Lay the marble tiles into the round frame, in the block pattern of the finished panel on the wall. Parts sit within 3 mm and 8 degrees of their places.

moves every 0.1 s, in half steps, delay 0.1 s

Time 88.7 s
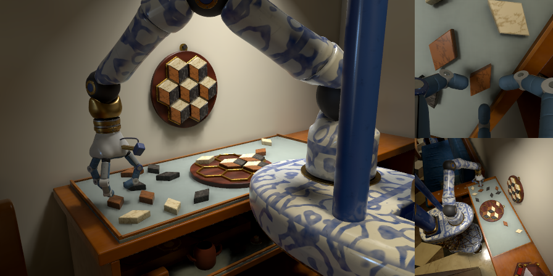C514 R444577445500600500414500449047t500468633i527516633m473516633e503470412

R501500498
R501500498
hold
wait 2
R499516508
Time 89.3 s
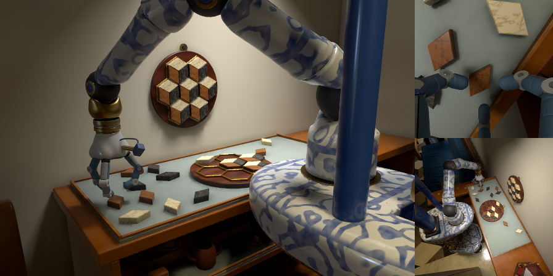C514 R444577444500600500414500449047t500468633i527516633m473516633e503470412

R498530514500502500500
R497534512
R500528504
R502520501
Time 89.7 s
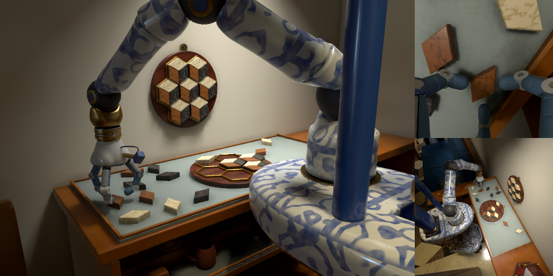C514 R443583446500600500413500450047t500468633i527516633m473516633e501473413

R500512500
hold
hold
R500500500t500502500i497498500m501498500
Rt500504500i496497500m503497500
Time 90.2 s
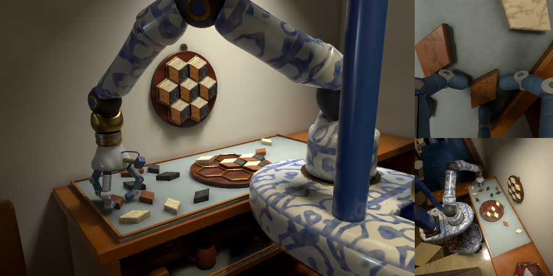C514 R443585446500600500413500450047t500468633i527516633m473516633e500474414

Ri496497500
Rt500503500i495497500m505497500
Ri499500500m505497500
Rt500503499i498499499m502499499
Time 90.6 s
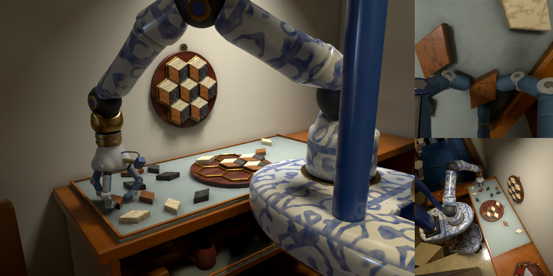C514 R443585446500600500413500450039t500471633i523513633m476514633e500474414

Rt500505498i496497497m504498497
Rm503498497
R500498500t500503498i497498498m502498498
R500492500
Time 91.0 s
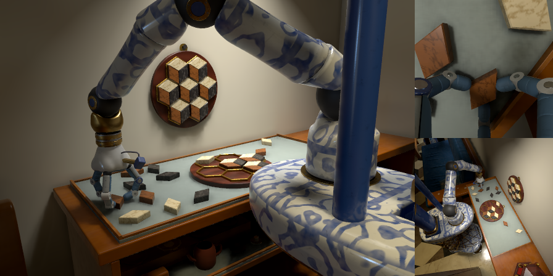C514 R443585446500600500413500450038t500472633i523513633m477514633e500474414

R502484501
R505470504i498497499
R509458510e517478496
R523456523500494500500t500503499
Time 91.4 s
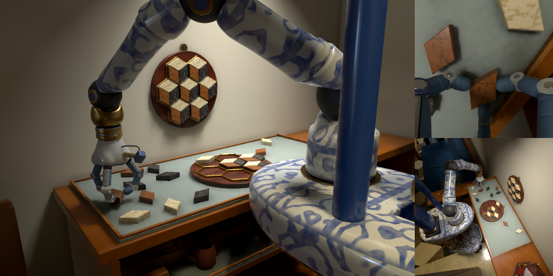C514 R444580447500600500413500450038t500472633i522513633m477514633e501472414

R538458540500486500500t500504499i497497498m503497498
R555468560500480500500i496497497
R568480571500478500500t500504498
R574490576501478498500i496497498e526468541
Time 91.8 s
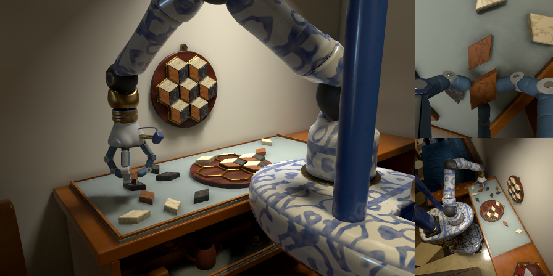C514 R453573457499600500420499440038t500472633i522513632m477514632e507464418

R576496577501478498500e523474540
R576498577501478498500e523476544
R574498576500478500500e523480549
R574500576500478500500
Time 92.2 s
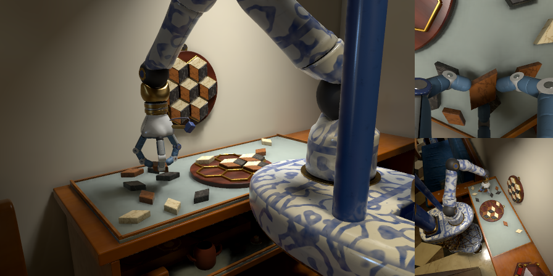C514 R468572471500600500429500429037t500473632i522513632m477514632e512458428

R576500577501476498500
R576498577501476498500
R574500576500478500500
R569502570502480501500e519496543
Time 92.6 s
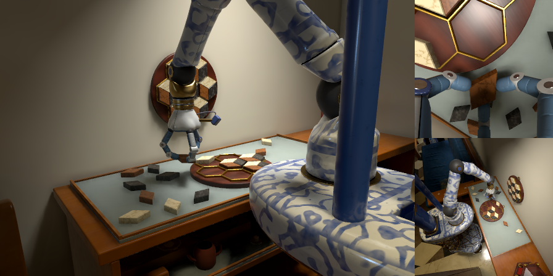C514 R486572489500600499445499417037t500473632i522513632m477514632e518454439

R558506559503480499500
R543508542501482498500
R529508529500488500500
R514506514
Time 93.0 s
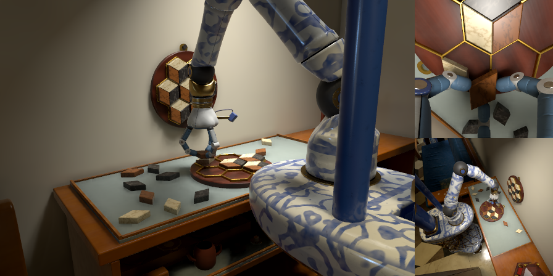C514 R498574501500600499457499410037t500473632i522513632m477514632e522454448

hold
R501500498501500498500
R500498500
hold
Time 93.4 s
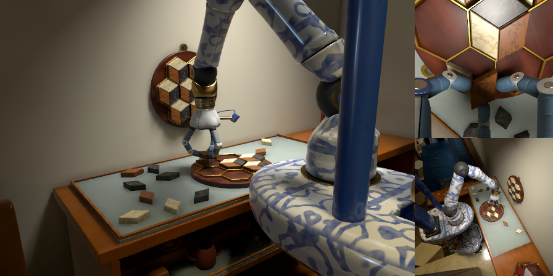C514 R499574502500600500458500409037t500473632i522513632m477514632e522454450

R500500500
R504508500499500497500
R507516499497498497500
R504516500497498497500
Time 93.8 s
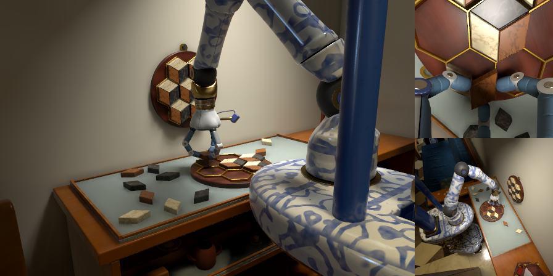C514 R499575502501600499458500409037t500473632i522513632m477514632e522455450

R500512500
R497510503
R496508505t500503499i498497499m502497499
Rt500501500i499499500m501499500
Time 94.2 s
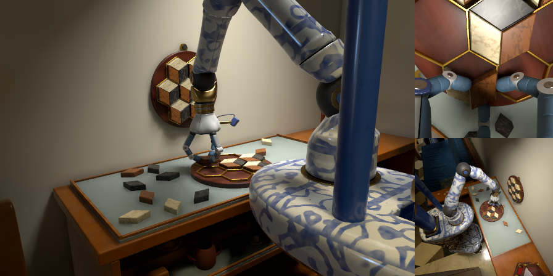C514 R499578502503600498459500409037t500473632i522513632m477514632e520457452

R499502502t500499500i501500500m499500500
Rt500498500i501501500m499501500
Rt500498500i502501500m498501500
R500498500t500497500i502501500m498501500
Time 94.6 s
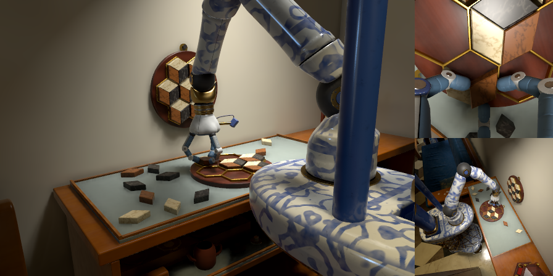C514 R499579502503600498459500409040t500471633i524514633m476514633e519457452

R500494500i503502500m497501500
R500484500i503501500m498501500
R502478501
R502484501
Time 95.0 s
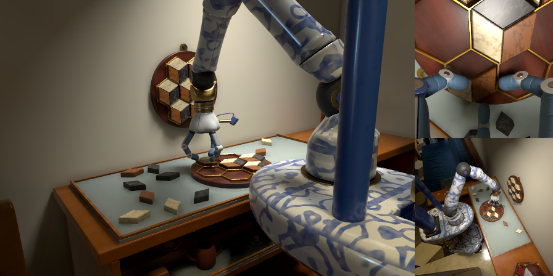C514 R499577502503600498458500409046t500468633i526516633m473515633e520457452

R500494500
hold
hold
R477494499500510500500
R451488499499518502500
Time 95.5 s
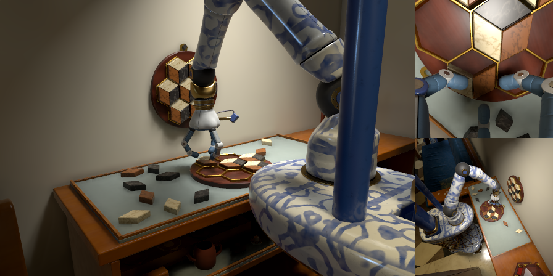C514 R499575502503600498459500409047t500468633i527516633m473516633e521456451

R422486500501524503500e465522481
R404486501502530501500
R392492500502534501500
R393500501501534503500
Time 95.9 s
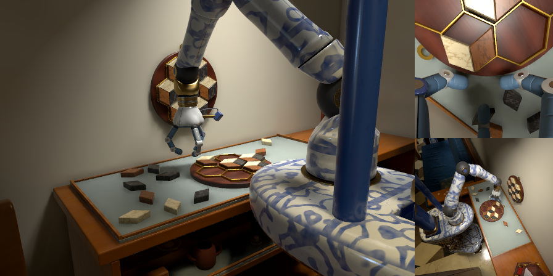C514 R487573503501600498446499416047t500468633i527516633m473516633e514460448

R405510499501532503500
R418518499501528503500
R439520501501522503500
R461520501501516503500
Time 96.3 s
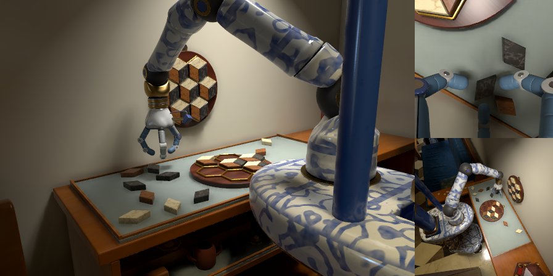C514 R463574503501600499425500434047t500468633i527516633m473516633e504471447

R482512501501510503500
R494504500
hold
hold
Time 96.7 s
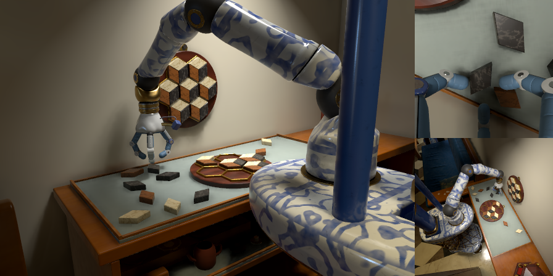C514 R457577503500600500420500440047t500468633i527516633m473516633e501475447

R502514505500504500500e492512499
R502530510500506500500
R500534506500504500500
R501528503500502500500
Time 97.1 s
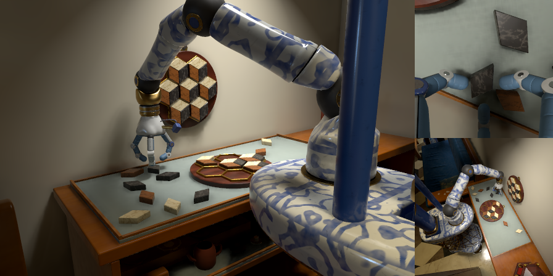C514 R457580504500600500419500442047t500468633i527516633m473516633e500478448

R502518501
R500512500
R500506500
hold
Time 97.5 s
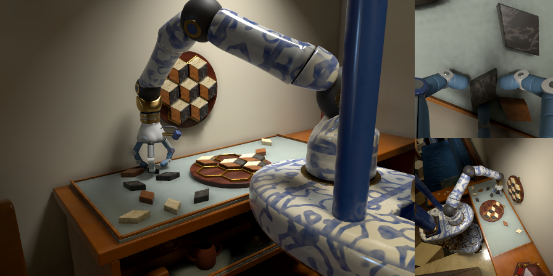C514 R457585504500600500418500443047t500468633i527516633m473516633e499480449

Rt500502500i497498500m503498500
Rt500504500i495497500m505497500
hold
Rt500503500i495497500m505497500
